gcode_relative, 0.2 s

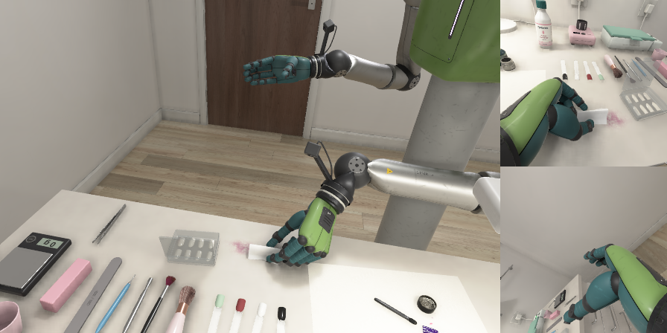R 467 -94 235, 65 76 -5, 76 -65 -9, 96, tips 15 -12 123, 21 106 124, 4 106 125, -13 107 122, -28 104 102. L 470 304 15, 70 -7 -71, -10 -100 0, 9, tips 15 -30 124, 15 -64 126, 7 -44 74, -10 -40 66, -21 -39 60. Camera 555 750 499, -6 -83 -55, -100 4 4

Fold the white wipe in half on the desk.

T2 G91 G1 X0.3 Y1.1 Z1.3 A0.0 B0.0 C0.0 S7.3
T2 M100 (index) -0.4 -1.5 0.5
T2 M100 (ring) 0.1 -0.9 -0.7
